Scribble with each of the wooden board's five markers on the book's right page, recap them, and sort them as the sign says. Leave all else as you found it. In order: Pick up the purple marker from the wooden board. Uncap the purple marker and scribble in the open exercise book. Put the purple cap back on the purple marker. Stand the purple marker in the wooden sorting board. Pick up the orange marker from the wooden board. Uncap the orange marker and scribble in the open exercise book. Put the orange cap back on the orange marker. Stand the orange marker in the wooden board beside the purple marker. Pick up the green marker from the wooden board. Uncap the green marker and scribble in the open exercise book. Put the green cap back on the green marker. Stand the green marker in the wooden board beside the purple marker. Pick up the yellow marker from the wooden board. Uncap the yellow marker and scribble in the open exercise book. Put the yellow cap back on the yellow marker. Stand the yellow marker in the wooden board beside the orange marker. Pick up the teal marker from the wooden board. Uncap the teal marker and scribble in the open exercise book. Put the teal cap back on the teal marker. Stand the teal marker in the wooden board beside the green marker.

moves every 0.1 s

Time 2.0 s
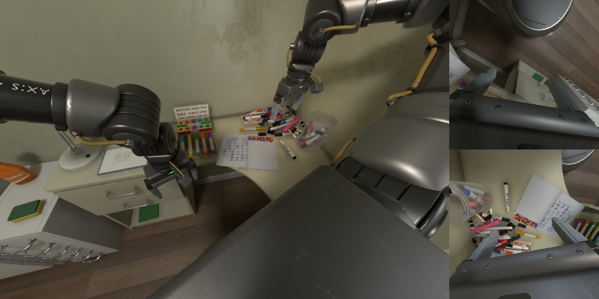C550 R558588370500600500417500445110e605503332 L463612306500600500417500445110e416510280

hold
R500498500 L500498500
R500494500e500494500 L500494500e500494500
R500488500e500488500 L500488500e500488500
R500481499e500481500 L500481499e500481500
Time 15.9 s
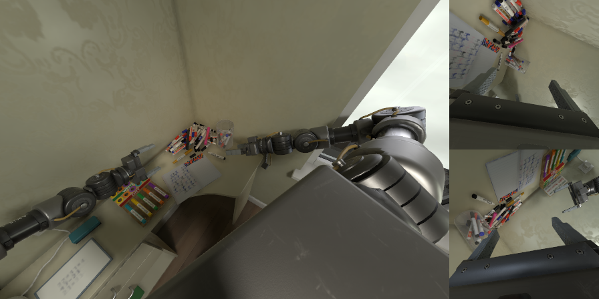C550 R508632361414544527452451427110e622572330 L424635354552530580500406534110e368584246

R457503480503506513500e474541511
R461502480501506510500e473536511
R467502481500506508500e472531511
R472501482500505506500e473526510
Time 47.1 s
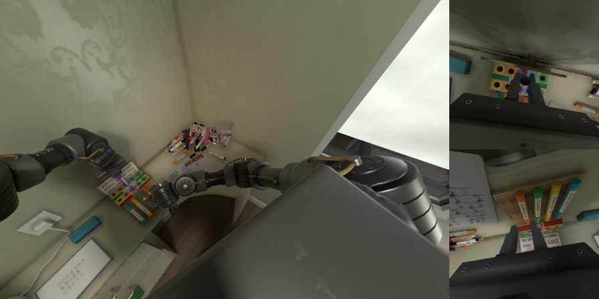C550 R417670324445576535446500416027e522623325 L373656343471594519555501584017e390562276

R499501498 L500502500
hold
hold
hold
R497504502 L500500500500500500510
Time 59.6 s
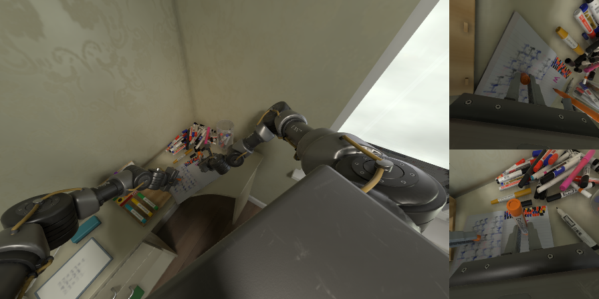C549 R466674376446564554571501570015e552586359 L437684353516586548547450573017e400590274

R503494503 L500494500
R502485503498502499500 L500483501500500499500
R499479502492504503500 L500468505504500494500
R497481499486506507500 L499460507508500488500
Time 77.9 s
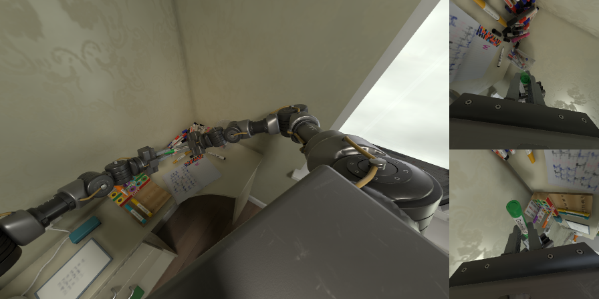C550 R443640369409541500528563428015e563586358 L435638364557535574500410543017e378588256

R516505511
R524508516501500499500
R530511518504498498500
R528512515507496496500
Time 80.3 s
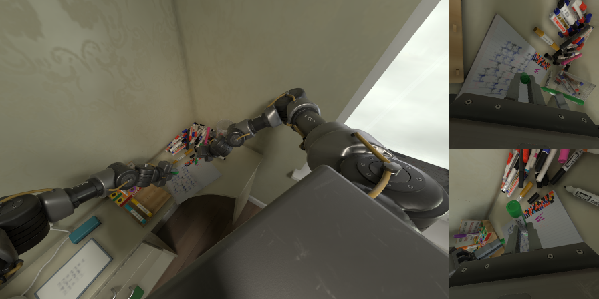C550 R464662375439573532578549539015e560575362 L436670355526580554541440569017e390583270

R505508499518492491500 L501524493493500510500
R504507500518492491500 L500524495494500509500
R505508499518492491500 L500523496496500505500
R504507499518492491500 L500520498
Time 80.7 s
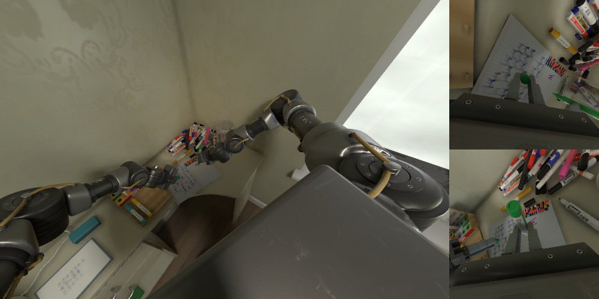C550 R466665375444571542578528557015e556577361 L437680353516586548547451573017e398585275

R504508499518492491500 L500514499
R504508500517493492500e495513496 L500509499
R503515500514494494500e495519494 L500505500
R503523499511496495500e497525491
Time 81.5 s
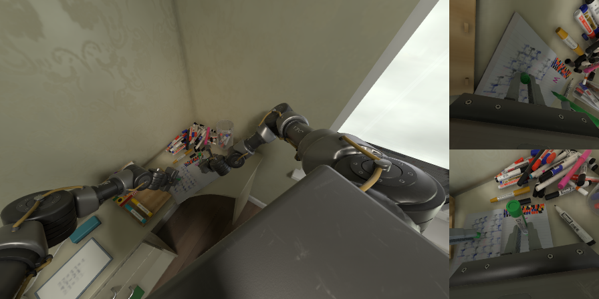C549 R467673375448564556572499569015e553588359 L436684353516586548547451573017e400588275

R483505480
R484505480
R494505490
R508505503
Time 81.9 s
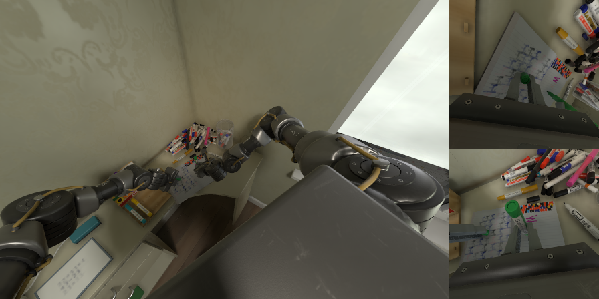C549 R463673369448564556572498569015e549590357 L437684353516586548547450573017e400588275

R517505512
R521505515
R511505505
R498505493
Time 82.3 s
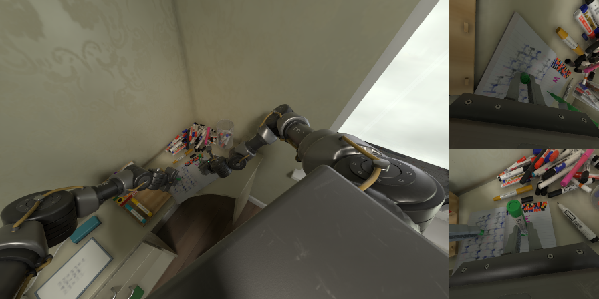C549 R468673372446564554571501570015e554588358 L436683353516586548547450573017e400588275

R488505483
R485504479
R495504489
R508504503
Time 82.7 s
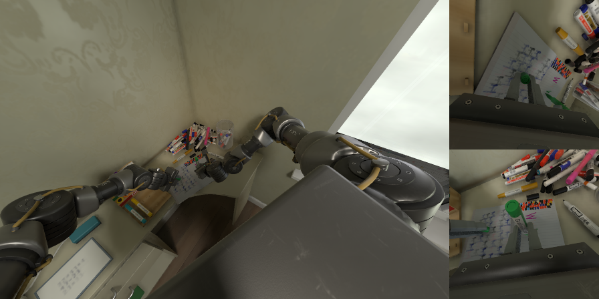C549 R464673367447564556572499569015e550590357 L437683353516586548547450573017e400588275

R518504512
R522504516e514490504
R516504512e508493503
Re502497501
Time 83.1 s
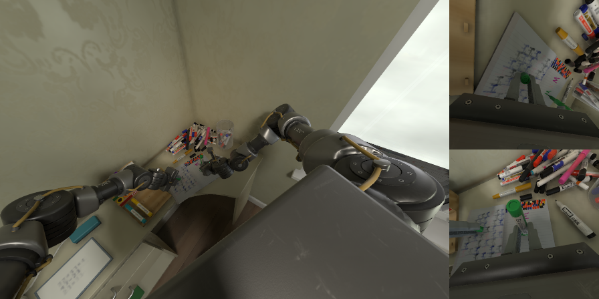C549 R470673371446564554571501570015e555587358 L436683353516586548547450573017e400588275

hold
hold
hold
R502494502 L500494499
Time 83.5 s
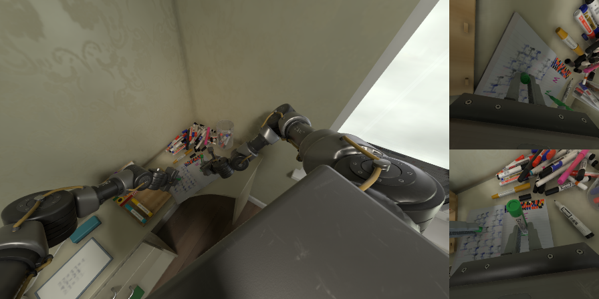C549 R470674371446564554572501570015e556588358 L437684353516586548547450573017e400588275

R502485502498501499500 L500484500500500499500
R498479502492504503500 L500469505504500494500
R496481501486506507500 L499460507508500488500
R495486501483508509500 L499457509511500484500
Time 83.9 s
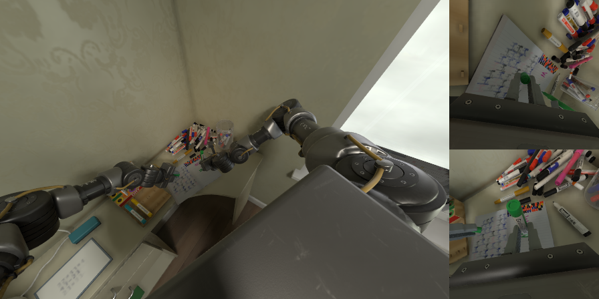C550 R470667372446568550575512565015e559584359 L436672354524581553541442570017e393584272

R493489501482508509500 L499459510512500482500
R494492502482508509500 L499462511512501482500e475498481
R494493502482508509500 L499462511511501482500
R495493501482508509500 L498461512512500482500
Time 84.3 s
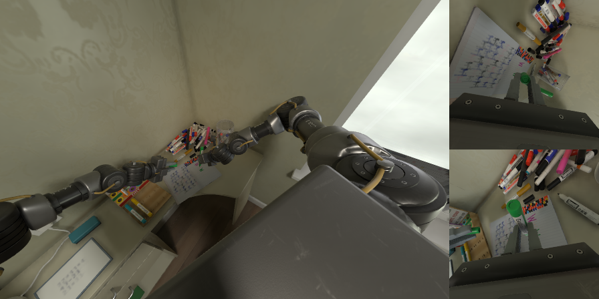C550 R468664372442572539578536551015e563581359 L436656359542565564526424560017e383582265

R494492501482508509500 L499461510512500481500
R494491501482508509500e504494501 L497462510512500481500
R494491501482508509500 L497463509511500483500
R494491501482508509500 L498469508509500486500
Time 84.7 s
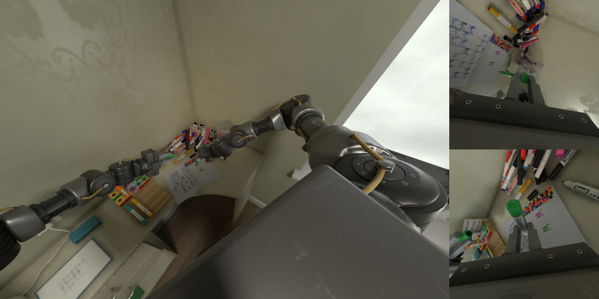C550 R465660373437572528577556531015e565579360 L435642363554543572506412547017e378586258

R494492502482507509500 L499477506507500489500
R494492502482507509500 L500487504
R494491502482508509500 L500494501502500497500
R494491501482508509500
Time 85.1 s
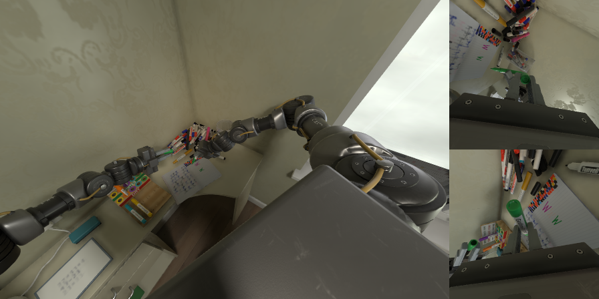C550 R463657373431570518572569508015e567579359 L435637364558535574499410543017e377587256

R494490501482508509500 L500501499
R494490502482508509500
R494490502482508509500
R494491502482508509500
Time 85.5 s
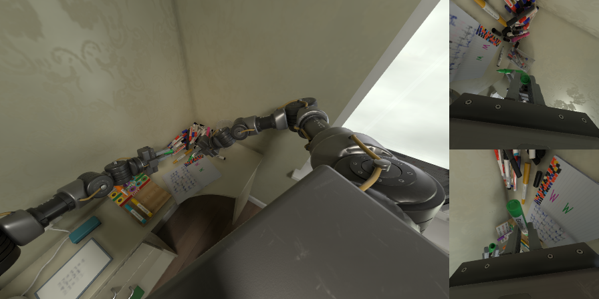C550 R460653374424564509562576483015e569581359 L435637364558535574499410543017e377588256

R493490502482508510500
R493490502482508510500
R493490502482508509500e502505498
R494489503482508509500e502504498
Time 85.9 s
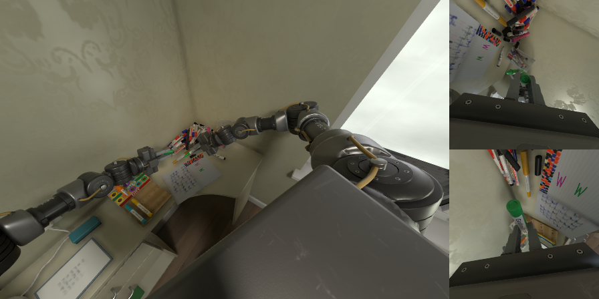C550 R458650375417556503549576458015e570583357 L435637364558535574499410543017e377588256

R494490503482508509500
R494489503482508509500
R493489502483508509500
R489488498484507509500
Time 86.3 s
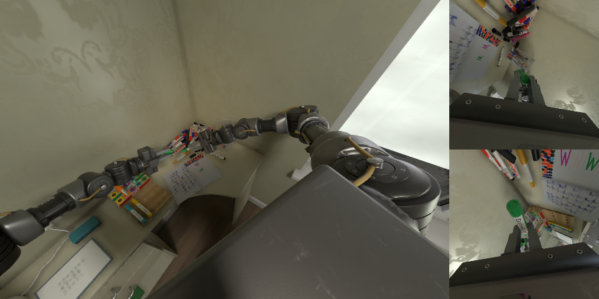C550 R455646376411546500535568436015e571586356 L435638364558535574499410543017e377588256

R484489494486506507500
R478490489492504504500
R475491486
R475492484
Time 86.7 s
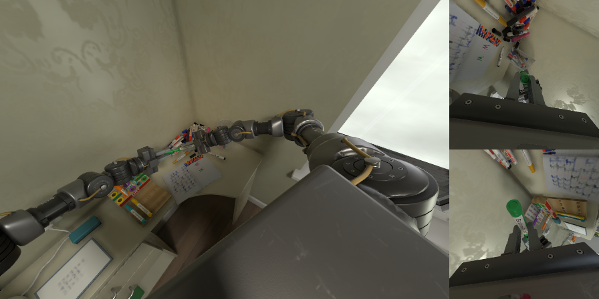C550 R447642372409541500528563428015e568589355 L435638364558535574499410543017e377588256

R476492484500500500500
R479493486
R480494487
R482494487e486499502
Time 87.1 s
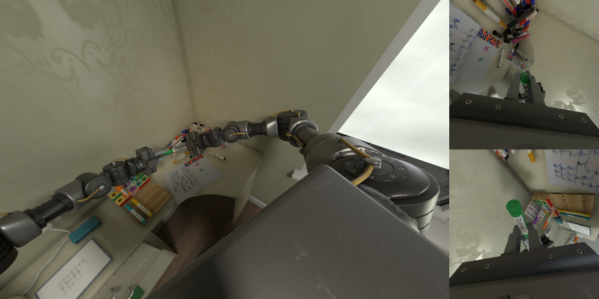C550 R440640368410543502528563428015e563590356 L433638363557535575499410543017e377587255

R482493486
R485494487
R489495489
R496497494
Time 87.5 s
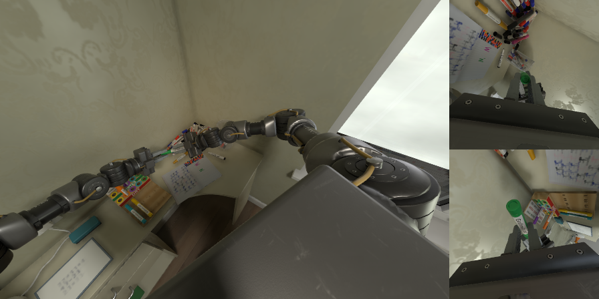C550 R439640368410543503528563428015e561590356 L432637362557535575499410543017e376587254

R503499498
R508501503 L512501505500501500500
R511503505
R508503505
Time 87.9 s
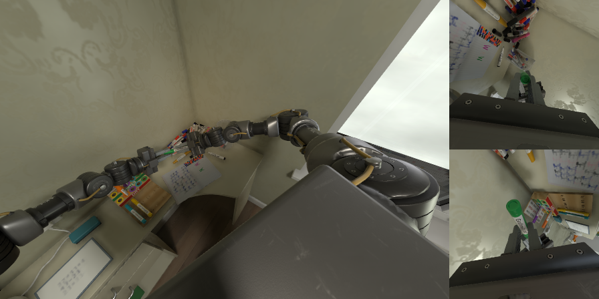C550 R443640369409541500528563428015e564590356 L435638364557535574500410543017e377587256

R505502503
hold
hold
R502501501500500500512
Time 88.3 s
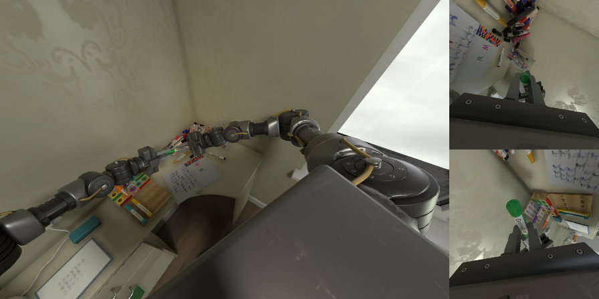C550 R443640369409541500528563428015e564590356 L436638364557535574500410543017e378588257

hold
hold
hold
R501499500 L499501500
R502497499 L497504502
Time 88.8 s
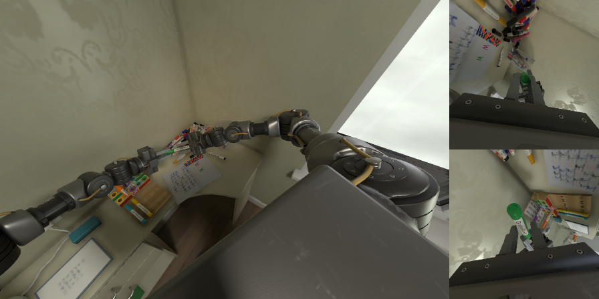C550 R443641370409541500528563428027e565590356 L435638364557535574499410543017e377588256

R504494496 L494506501498499504500
R506491492 L491506498495498510500
R503492487498503499500 L489504493493497515500
R497499481495507498500 L488503490492497518500
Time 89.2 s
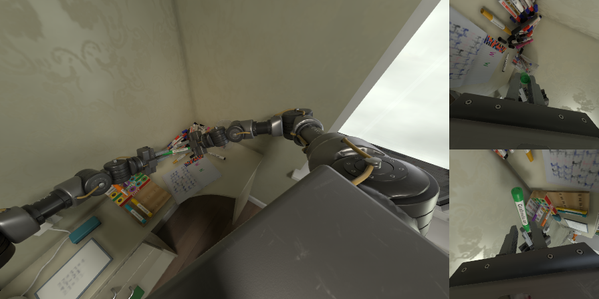C550 R445638367409541501527563427027e567589356 L432640363552545573508412548017e376584257

R490507476492510497500 L487503488492497519500
R485512475491511497500 L486502489492497519500e495468509
R483513477491512497500e482514496 L486502489491497519500
R484514477491512497500 L487501489491497519500
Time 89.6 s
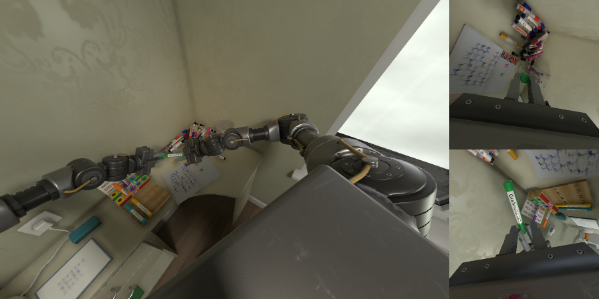C550 R440641358411545509519553417027e563594354 L427641359535563569527422557017e374572260

R484513477491512497500 L488500488491497519500
R485514476491511497500 L488501488491497519500
R484513477492511497500 L487500488491496519500
R485514477492512496500 L486501488491496519500
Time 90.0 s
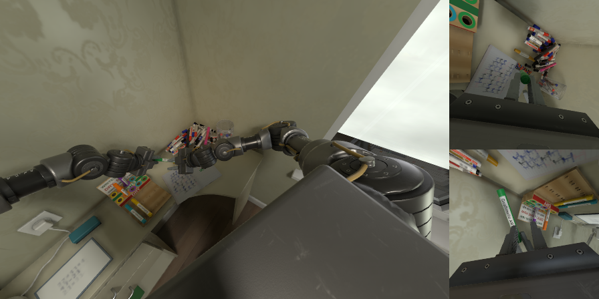C550 R434647349415550517507542410027e555600351 L422641354514577562542439567017e377562265

R484514477492512496500 L486500489492497519500
R484514476491512497500 L487500488491497519500
R484514477491511497500 L487499488491496519500
R485513477491511497500e474514487 L487498488491496519500
